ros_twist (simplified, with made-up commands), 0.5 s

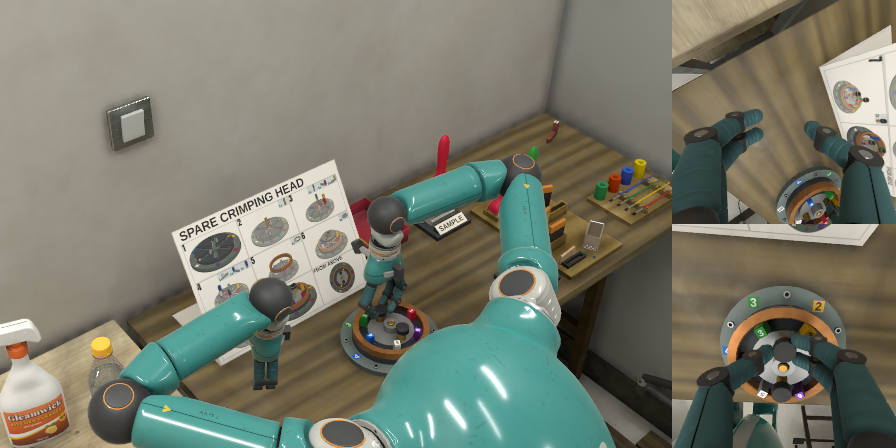R 385 -207 868, 0 0 -100, -1 -100 0, 18, tips 0 -19 145, 12 16 146, -12 16 146. L 424 81 898, 27 -12 -95, 75 -59 29, 45, tips 0 31 145, 12 -31 146, -12 -31 146. Base. Camera -466 862 2172, 53 -58 -63, -73 -69 2

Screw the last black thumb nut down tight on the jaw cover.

right_twist: {linear: {x: 0.000, y: 0.000, z: -0.001}, angular: {x: 0.00, y: 0.00, z: 1.02}}
right_gripper: {position: 0.033}
right_thumb: {thumb_x: 0.000, thumb_y: -0.020, thumb_z: 0.004}
right_index: {index_x: 0.000, index_y: 0.023, index_z: 0.003}
right_middle: {middle_x: 0.000, middle_y: 0.024, middle_z: 0.003}
left_twist: {linear: {x: 0.000, y: 0.000, z: 0.000}, angular: {x: 0.00, y: 0.00, z: 0.00}}
left_gripper: {position: 0.046}
left_thumb: {thumb_x: 0.000, thumb_y: 0.000, thumb_z: 0.000}
left_index: {index_x: 0.000, index_y: 0.000, index_z: 0.000}
left_middle: {middle_x: 0.000, middle_y: 0.000, middle_z: 0.000}
cmd_vel: {linear: {x: 0.000, y: 0.000}, angular: {z: 0.000}}
